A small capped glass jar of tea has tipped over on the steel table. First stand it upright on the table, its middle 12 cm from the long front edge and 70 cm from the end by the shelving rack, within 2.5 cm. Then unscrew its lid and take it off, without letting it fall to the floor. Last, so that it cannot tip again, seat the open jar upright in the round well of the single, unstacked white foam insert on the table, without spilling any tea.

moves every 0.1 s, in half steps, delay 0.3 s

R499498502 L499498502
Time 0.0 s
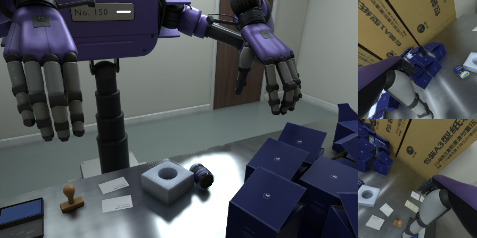C524 R434558398500600500542500409168t526482716i537682718m507683719r478684713l451681680e302521419 L567572464500600500457500590168t526519716i537317718m507317719r478316713l451319680e604552592

hold
Ri501500500m501500500r500482502l500496502
Ri503500500m502500500r501428488l503461511
Ri504500500m503500500r503399448l510408492
Rm503500500r504420408l513398442
Rr504466430l508441422
Rr501495470l502487443
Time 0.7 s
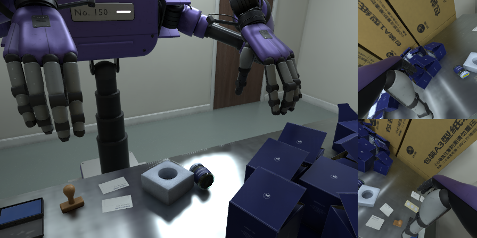C524 R434558398500600500542500409168t526482716i540682718m509683719r479602693l455626690e302521419 L567572463500600500457500590168t526519716i537317718m507317719r478316713l451319680e604552592

Rr500499495l500501481
Rr500500496l501500496
Rr500500496l501500497
Rr500500496 Li502500500m501500500r500518502l500504502
Rr500500497l500501498 Li503500500m502500500r501572489l503539511
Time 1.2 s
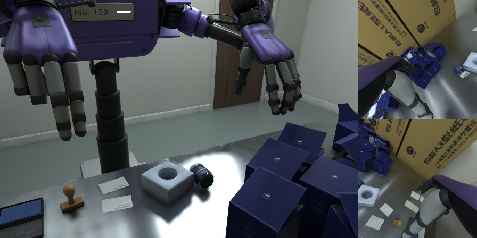C524 R434558398500600500542500409168t526481716i541682718m511683719r482569622l463566609e302521419 L567572463500600500457500590168t526519716i537317718m507317719r478316713l451319680e604552592

Rr500501498l500501498 Li504500500m503500500r503601448l510593492
Rr500501498 Lm503500500r504580408l512602442
Rr500501498l500501499 Lr504534429l508559422
Rr500501499 Lr501505469l501512444
Ll501499481
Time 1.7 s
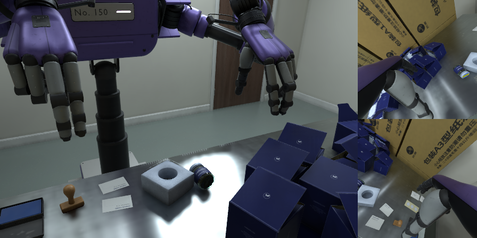C524 R434558398500600500542500409168t526481716i541682718m511683719r483569617l463568605e302521419 L567572464500600501457499590168t526519716i541318718m510317719r481426653l461420664e604552592

Lt500499500i500502501m500501500r500499493l501498491
L486504499t500491502i500512501m500509500
L463510491t500486502i500514501m500512500
L437520483t500487501i500511499m500512500
L417526473i500510499m500512500
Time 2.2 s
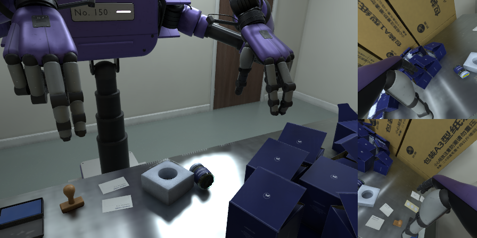C524 R434558398500600500542500409168t526481716i541682718m511683719r483570616l462568604e302521419 L566572463500600500457500590168t526516717i541324720m511320719r483430617l463432605e604552591

L407530470i500512500m500512500
L402530469i500506500m500512500
L405534466t500496498i500504500m500505500
L409538464t500490500m500503500e453532430
L418546458t500499500i500502500e454528436
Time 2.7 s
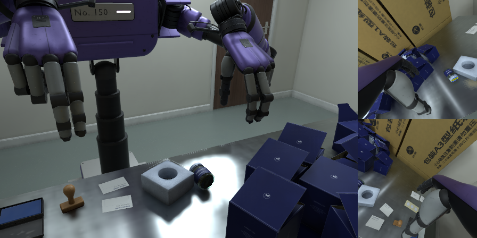C524 R434558398500600500542500409168t526481716i541682718m511683719r483570616l462568604e302521419 L545579456500600500457500590134t526503718i541343719m511342719r483430616l463431604e596559575

L426552452t500494501i500505501m500505500r500499497l500500498
L438562446t500496500i501500500m500501500r500499499l500500501
L453568440496502502500t500497500l500500501
L469572440t500498499r500500501
R499498504 L479570443t500496500i499503500m500502500r500500499l501500499
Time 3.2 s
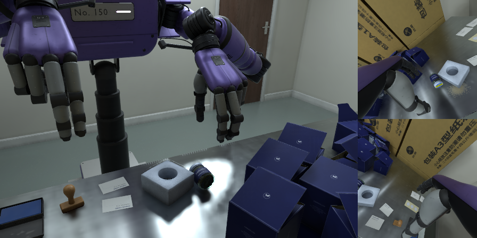C524 R434558398500600500542500409168t526481716i541682718m511683719r483570616l462568604e302521419 L524592444501600502457499590120t526493718i541347720m511347719r483430615l463431603e583567558

L484560452t500490501i499506501m500506500r500500495l501499495
L489546463t500501500i500499500m500499500r500500501l501500500
L495528478r500500502l500501502
hold
L502498501
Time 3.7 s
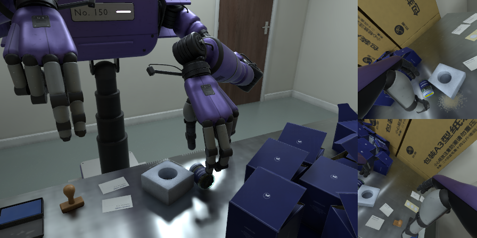C524 R434558398500600500542500409168t526481716i541682718m511683719r483570616l462568604e302521419 L518610429500600503458498591111t527486718i541349720m511349719r483430613l463431601e574574551

hold
hold
hold
hold
hold
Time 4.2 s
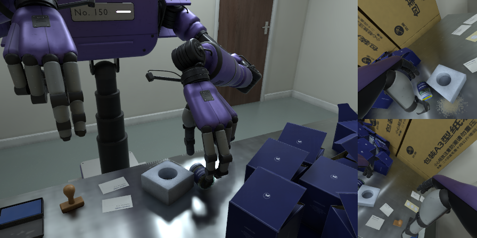C524 R434558398500600500542500409168t526481716i541682718m511683719r483570616l462568604e302521419 L518611428500600500458500591120t526492718i542345719m511345719r483430615l462432604e574575553

L498496503
hold
hold
hold
L500516503t500495500i500506500m500505500e497502498
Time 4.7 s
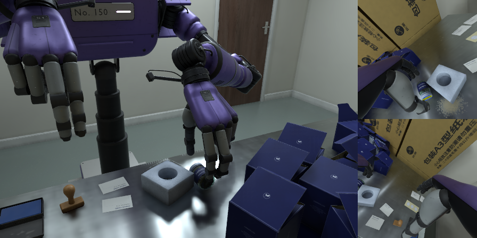C524 R434558398500600500542500409168t526481716i541682718m511683719r483570616l462568604e302521419 L518611428500600500457500591120t526492718i542345719m511345719r483430615l462432604e574575553

L500532503t500488500i500513500m500512500e496508502
L500542503t500488500i500513500m500512500
L500538503500498500500t500489500i500512500m500512500
L500530503t500490500i500512500m500512500
L499518502t500491500i500512500m500512500
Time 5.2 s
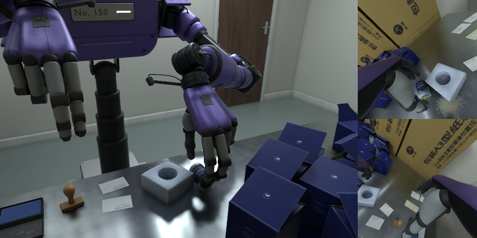C524 R434558398500600500542500409168t526481716i541682718m511683719r483570616l462568604e302521419 L518618428500600501457500590096t527480718i542359719m511357719r483430615l462432604e575576554

L499508502t500491500i500505500m500510500
Lt500491500i500505500m500505500
Lt500500499i500501500m500501500
Lt500492498i499505499m500504498r500500497l501499497
Lt501483497i499509498m500509497r500500495l501499495
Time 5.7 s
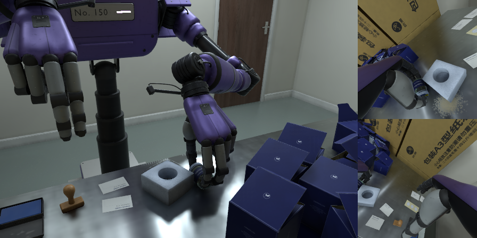C524 R434558398500600500542500409168t526481716i541682718m511683719r483570616l462568604e302521419 L518621428500600500457500590073t526470718i542371719m511370720r483430615l462432604e574579555

Lt502475496i499511498m500511497r500500495
Lm500511497r500500495l501499496
Lt501474496i499513498m500513497r500499495l501499496
Lt501475496r500499495l501499496
Lr499499495l500499496
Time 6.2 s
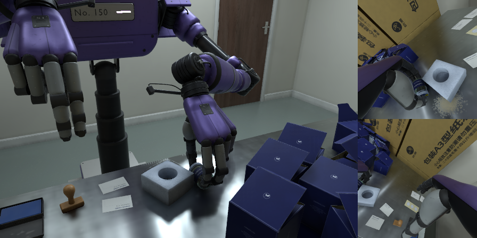C524 R434558398500600500542500409168t526481716i541682718m511683719r483570616l462568604e302521419 L518622428500600500457500590071t527469717i541372719m511371719r483430609l463431598e574579556

Lm499513497r499499495l500499496
Lr499499495l500499496
Lr500498496l500499497
L500498503t502474496l500498498
L509488512r500497498l500499499
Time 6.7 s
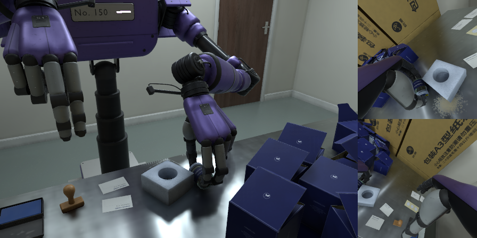C524 R434558398500600500542500409168t526481716i541682718m511683719r483570616l462568604e302521419 L518622428500600500457500590071t526469717i542373719m511372719r482428601l462428591e574579556

L519476525
L529476538r500498499l500500499
L535490546
L533504542e526494538
L528510532
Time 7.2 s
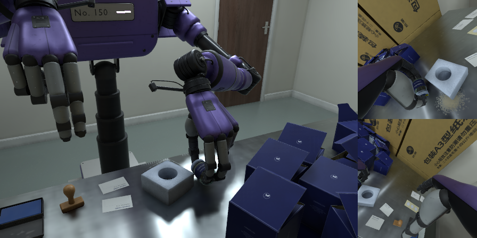C524 R434558398500600500542500409168t526481716i541682718m511683719r483570616l462568604e302521419 L523618434500600499457501590071t527469717i542373719m511372719r483425598l461427589e577578560

L518512522
L509516515
L502510507
L500502503
Ll499500500
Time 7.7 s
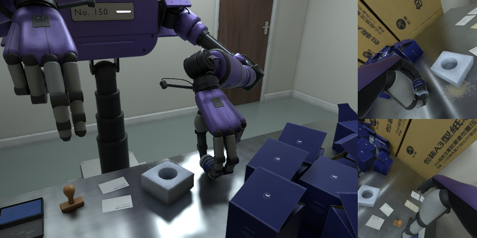C524 R434558398500600500542500409168t526481716i541682718m511683719r483570616l462568604e302521419 L528621440500600499457500590071t527469717i542373719m511372719r483425598l461427589e583578569

Lr500499500
hold
Ll501500500
hold
Lt501487498i499506499m500507498r501500500l499500500
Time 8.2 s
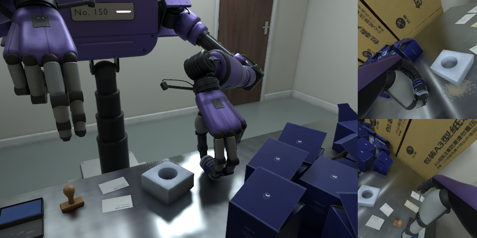C524 R434558398500600500542500409168t526481716i541682718m511683719r483570616l462568604e302521419 L528622440500600500457500590071t527469717i542372719m511372719r483424598l460427589e583578569

L499500502500498500500t500499500i500501500m500501500l498500500
Lt500501500i500499500m500499500
L499500502500500500500t500502500i500497500m500497500
L498490503500506497500t500503500i500496500m500496500
L498470503497512495500t500507500i500491500m500490500r499501503l501502503
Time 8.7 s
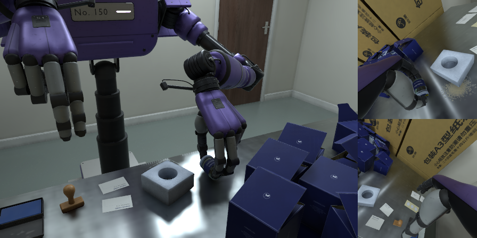C524 R434558398500600500542500409168t526481716i541682718m511683719r483570616l462568604e302521419 L529622440500600500456500590074t527471717i542372719m511371719r484424598l458427589e582578569

L495454503496520492500t500513500i500484500m500484500r499500506l501501505
L495456506496526489500t500509500m500488500r499503507l502502507
L494468508496530486500r499504511l503503509
L494480508494532485500l503502507
L493488509496532486500r499499505l501500503
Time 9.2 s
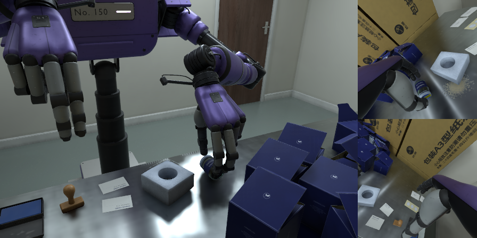C524 R434558398500600500542500409168t526481716i541682718m511683719r483570616l462568604e302521419 L528614440508600497472505596103t526483717i542354719m511354719r483427605l460429596e586574570

L493490509496532486500r500500504l501500503e522480517
L495490509494534488500
L494492511494534488500
L496494512494532488500r500501501l501501502
L493494512493532487500
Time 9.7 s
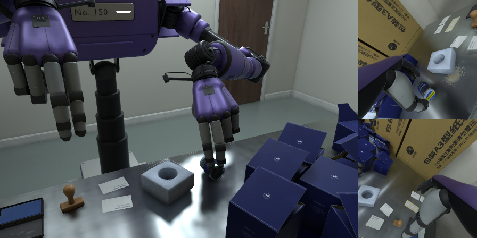C524 R434558398500600500542500409168t526481716i541682718m511683719r483570616l462568604e302521419 L527611441520597489501511599104t526484717i542353719m511353719r482428614l462431603e592568575

L494496511493532487500
L494498511494532488500
L496500512494532488500
L496500512494534488500
L499500512494534488500
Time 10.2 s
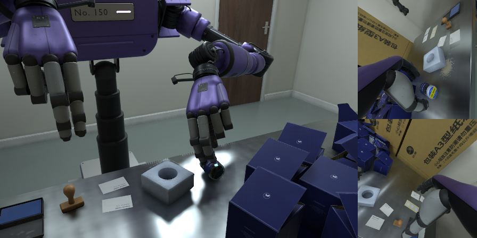C524 R434558398500600500542500409168t526481716i541682718m511683719r483570616l462568604e302521419 L527609443529592475536513592104t526484717i542353719m511353719r483429616l463432605e597563583

L499502512494532488500
L497504510494532488500
L497504510496532486500
L497506510497532488500e514470508
L500506510497532488500
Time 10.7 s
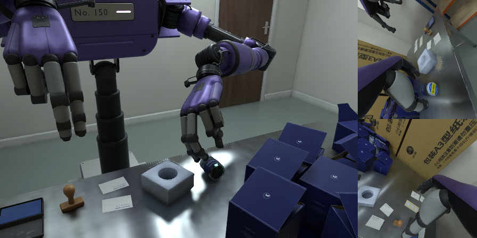C524 R434558398500600500542500409168t526481716i541682718m511683719r483570616l462568604e302521419 L526610444532586460565510575104t527484717i542353719m511353719r483429616l463432605e602557591

L500506510496532489500
L501504511494532488500
L501504508496528489500
L499504507499524492500
L501504506499516494500
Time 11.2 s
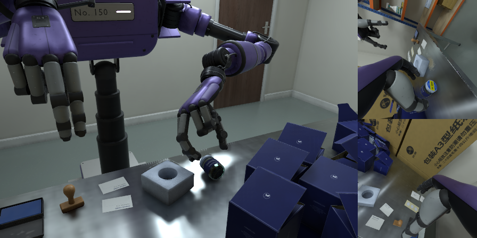C524 R434558398500600500542500409168t526481716i541682718m511683719r483570616l462568604e302521419 L525611446531580448584503554104t527484717i542353719m511353719r483429616l463432605e606549596

hold
hold
L499498502
hold
hold
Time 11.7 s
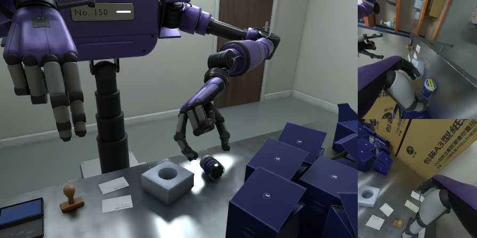C524 R434558398500600500542500409168t526481716i541682718m511683719r483570616l462568604e302521419 L526611446528577443590499543104t527484717i542353719m511353719r483429616l463432605e607545598

hold
L498498503
hold
L498500503
hold
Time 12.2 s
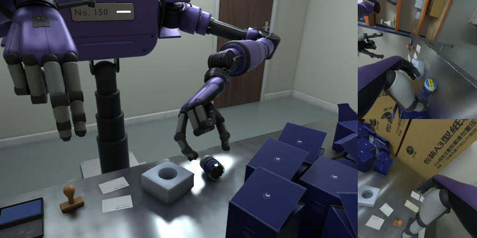C524 R434558398500600500542500409168t526481716i541682718m511683719r483570616l462568604e302521419 L525611446528578443590500543104t527484717i542353719m511353719r483429616l463432605e607545597

hold
L505518497t500495500i500505500m500504500
L512536491t500487500i500513500m500512500
L516548490502500501500t500487500i500513500m500512500
L513544490t500489500i500512500m500512500
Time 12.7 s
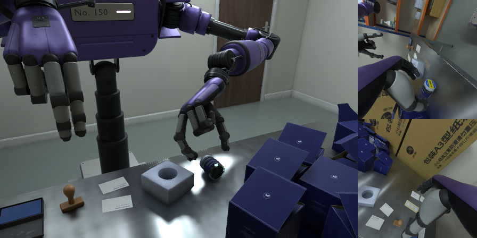C524 R434558398500600500542500409168t526481716i541682718m511683719r483570616l462568604e302521419 L526612446528578443590499543102t527483717i542354719m511354719r483429616l463432605e607546597

L506534492499500502500t500491500i500512500m500512500
L501522496t500492500i500511500m500512500
L500510500t500491500i500511500m500512500
Lt499491500i500498500m500512500
Lt499491500m500510500
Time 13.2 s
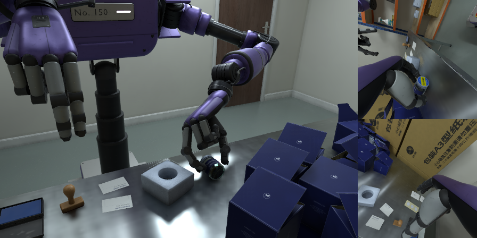C524 R434558398500600500542500409168t526481716i541682718m511683719r483570616l462568604e302521419 L529623443527578444590500543062t527464717i542376719m511376719r483429616l463432605e606550597

Lt500497499i500503499m500502498r500500499l500499499
L499500502t501488497i499511499m500506496r500500495l501499496
Lt502478495i498515498m500510495r500500495l501499495
Lt501477495i499511498m499512496r500500495l501499496
Lt501475494i499513497m499514495r500499495l501499496
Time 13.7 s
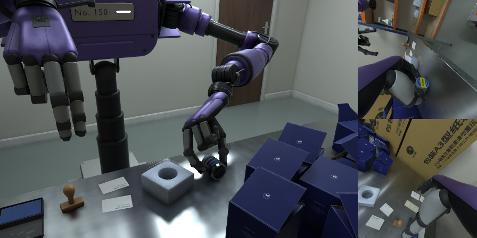C524 R434558398500600500542500409168t526481716i541682718m511683719r483570616l462568604e302521419 L529624443527578444590500543051t527459717i541382719m511382719r483429614l463431603e606550597

Lr500499495l501499496
Lr500499495l501499496
Lr500499495l500499496
hold
Lt502476495m500514496r499499495l500499496
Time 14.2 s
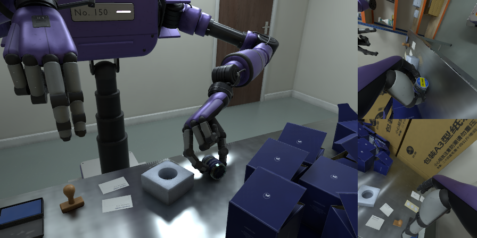C524 R434558398500600500542500409168t526481716i541682718m511683719r483570616l462568604e302521419 L529624443527578444590500543049t526458717i542383719m511382719r483429605l463429595e606550597

hold
R503498502501500498500t500505502i500491501m500494500 L499492502500498503500r499498497l500499497
R511502506505496494500t500512502i500485501m500488500 L499472502502494507500
R519506508509494489500t500512501i501487500m500488500 L499452502503488515500r500497499l500499499
R527508508514492486500t500512500i501489500m500488500 L498440506505482522500e503484492
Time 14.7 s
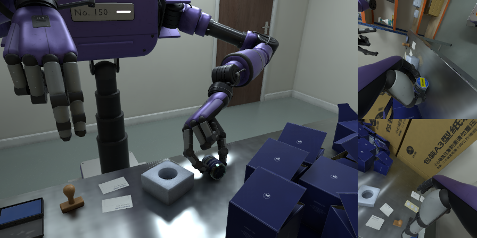C524 R434558398501600501543500410166t526485717i541675720m511679719r483570616l462568604e302521419 L529623443527579444590501544049t527458717i542383719m511383720r482427599l462427589e606550597

R534510509518490481500t500510500i500488500m500488500 L497448508507480526500
R541512509520488478500t500511500i500488500m500488500 L499466504506478528500
R541514509520488475500t500511500i500489500m500488500 L500486503506478528500
R541514512520488475500t500510500i500488500m500488500 L502494501506476528500
R541514512518490474500t500510500i500488500m500488500 L502494504506476528500
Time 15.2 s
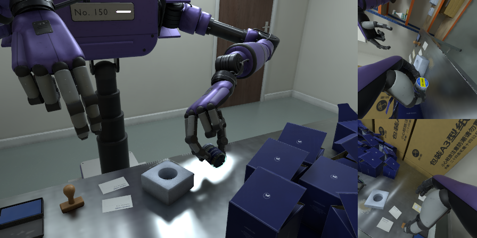C524 R443560401512598515551507414128t527503718i541655719m511660719r483570616l462568604e300528421 L528612444518586452580516558049t527458717i542383719m511383720r483425598l461427589e607547600

R543516513518490474500t500510500i500495500m500488500 L501494506505478527500
R543518516517492475500t500510500i500496500m500495500 L502494504505478527500
R545520518519492476500t499500500i500499500m501500500 L500496503505478527500
R544520519520490475500t500504500i500494500m500496500r500501498l501500498e511554511 L502496504505478527500
R540520517520490475500i500499500m500497500r500501500l501500500 L501496506506478525500
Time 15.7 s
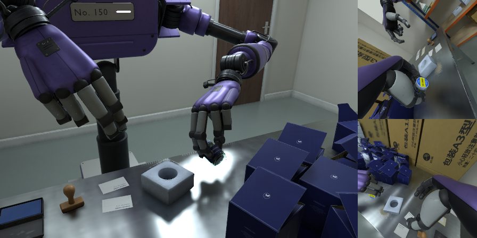C524 R457565406528589536563511423094t527521718i542641719m511642719r483570616l462568604e299539423 L528611445502592461556531576049t527458717i542383719m511383720r483425598l461427589e606551605

R536520516520492475500 L499496507506476525500
R538520517520492475500t500502500r500500501 L499496507505476527500
R538522520520492475500 L502498507506478528500
R541524522520492475500 L502500507507478526500
R541526522520492478500 L501500508507478526500
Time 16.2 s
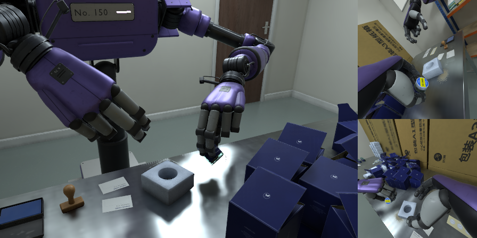C524 R467569411538575554573511433089t527524718i542639719m511639719r483571616l463568604e302552426 L527610446487593465532537587049t527458717i542383719m511383719r483425598l461427589e605556610

R541526522520492478500 L498500509506478525500
R543524523520492478500 L501500508506478525500
R544526525520492478500 L499502507506478528500
R544528525520492478500 L499502507506478528500
R543528523520492478500 L499504507507478526500
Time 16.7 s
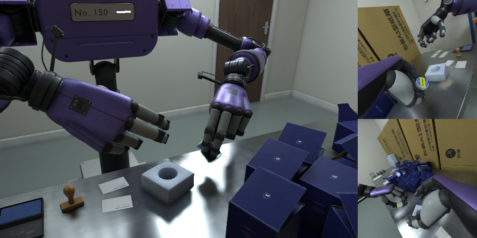C524 R480575418544553572583507445088t526524718i542639719m511639719r483571616l463568604e310568432 L527610448468589466500536593049t527458717i542383719m511383719r483425598l461427589e603562616

R540524524519494482500 L499502507507478526500
R532518520516496487500 L499504507507478526500e483530499
R523512516511498489500 L499504507507478526500
R511506509505500494500 L499504507506478525500
R502502504 L497506508507478526500
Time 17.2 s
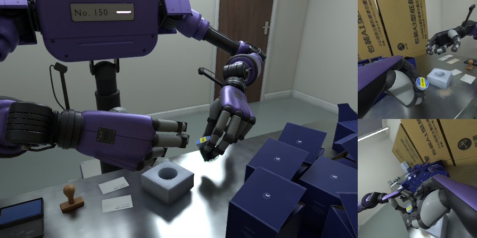C524 R490580424544533584588501453088t526524718i542639719m511639719r483571616l463568604e325583439 L527611450453580463471525592049t527458717i542383719m511383719r483425598l461427589e599569622

L497510510507478526500t502474494i498514497m499514495
L496518512507478526500
L495532509506480525500
L495540506505484522500
L496536505505486517500
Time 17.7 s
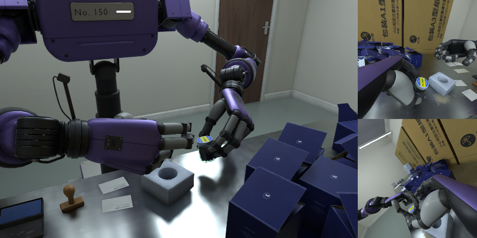C524 R491580424545531584588500453088t526524718i542639719m511639719r483571616l463568604e326585441 L526612451443570457450511586049t527458717i542383719m511383719r483425598l461427589e593578628

L498526503503490510500
L498512503502496504500
hold
hold
hold
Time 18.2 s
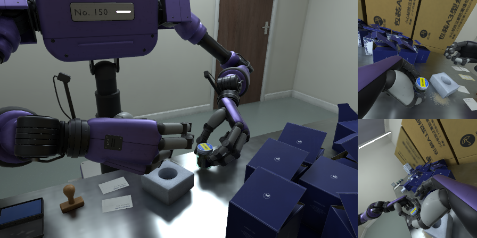C524 R491581424545531584588500453088t526524718i542639719m511639719r483571616l463568604e326585441 L525620451438562453440500580049t527458717i542383719m511383719r483425598l461427589e586587632

hold
hold
R498496503 L499496502
hold
L499496502
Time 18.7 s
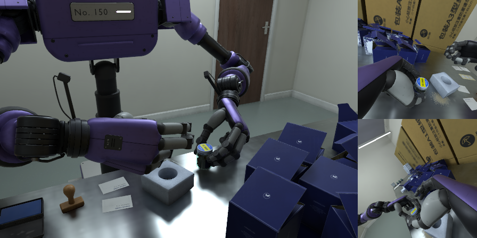C524 R491581424545531584588500453088t526524718i542639719m511639719r483571616l463568604e326585441 L525620451438563453440500580049t527458717i542383719m511383719r483425598l461427589e587586631

L499498502
hold
hold
L499502502
L500510503
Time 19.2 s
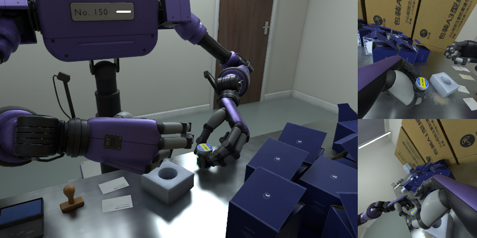C524 R491580424545531584588500453088t526524718i542639719m511639719r483571616l463568604e326585441 L525620451438563453440500580049t527458717i542383719m511383719r483425598l461427589e587586631

L499516504500498500500
L500514503
L498508503
hold
hold
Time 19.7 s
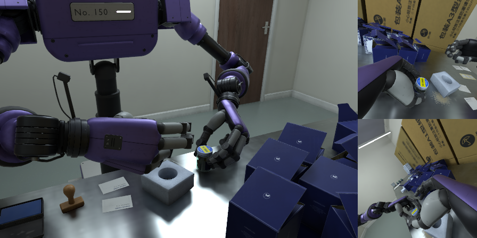C524 R491580424545531584588500453088t526524718i542639719m511639719r483571616l463568604e326585441 L525622451438563453439501580049t527458717i542383719m511384719r483425598l461427589e586588632

hold
L499498502500500500500
hold
hold
hold
hold
